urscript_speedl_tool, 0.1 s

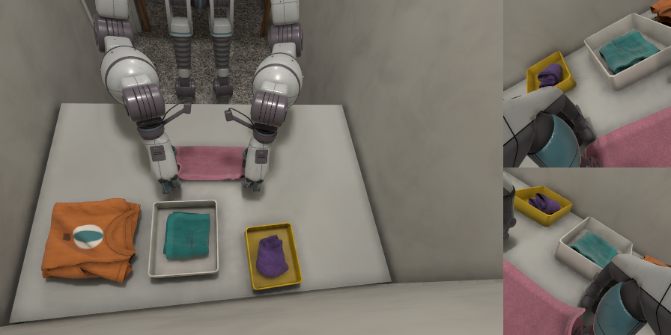R -136 781 324, 6 99 10, 15 9 -98, 29, tips 22 33 153, 30 83 155, 6 83 154. L 85 779 344, -11 97 20, -12 -21 97, 29, tips 22 -33 153, 30 -83 154, 6 -83 154. Base. Camera 822, 12 90 42, 99 -13 0

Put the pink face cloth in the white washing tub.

speedl(in_tool([-0.005, 0.003, -0.002, -0.03, 0.00, 0.00]), a=5) # right
rq_move(192) # right
set_thumb([0.000, 0.000, 0.000]) # right
set_index([0.000, 0.000, 0.000]) # right
set_middle([0.000, 0.000, 0.000]) # right
speedl(in_tool([0.000, -0.003, -0.005, 0.00, 0.00, 0.00]), a=5) # left
rq_move(192) # left
set_thumb([0.000, 0.000, 0.000]) # left
set_index([0.000, 0.000, 0.000]) # left
set_middle([0.000, 0.000, 0.000]) # left
set_base([0.000, 0.000, 0.00])
